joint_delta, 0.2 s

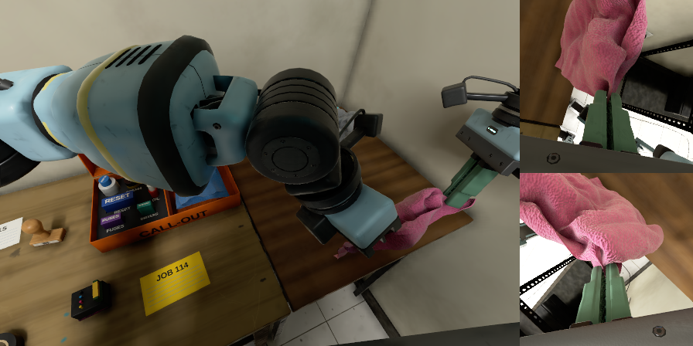R joints 110 74 -68 120 114 -102 -21, 369 -325 1015, -20 22 -95, 92 -30 -26, 3. L joints 122 5 -85 111 95 -62 43, 317 -157 1013, -11 -51 -85, -87 -36 33, 3. Torso joints 405. Base. Head -6 49. Camera 192 -8 1308, 66 -7 -75, -10 -100 0

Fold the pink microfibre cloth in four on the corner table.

R508505512489535469474501 L504494518516506512530501 T502 B500500500
